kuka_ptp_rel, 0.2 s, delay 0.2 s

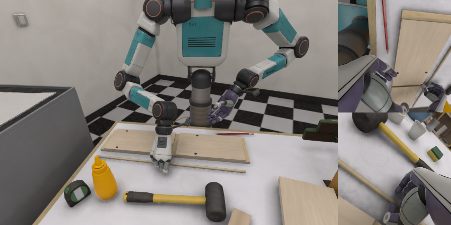R joints 15 30 -49 106 7 -73 53, 412 -98 -1, -15 0 -99, 99 1 -15, 6, tips 17 30 104, 18 65 105, 6 36 87, -8 32 78, -18 32 70. L joints -44 45 -25 140 -164 31 3, 199 71 117, 69 -72 -9, 19 6 98, 61, tips 15 -10 122, 21 -86 123, 4 -86 123, -13 -86 120, -27 -87 105. Torso joints 434. Camera 933 46 555, -84 -20 -50, -20 98 -5

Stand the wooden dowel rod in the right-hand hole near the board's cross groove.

R: PTP_REL {A1 -0.62, A2 0.13, A3 0.01, A4 -0.02, A5 -1.82, A6 1.45, A7 0.83}
R: GRIP(6.4)
L: GRIP(61.4)
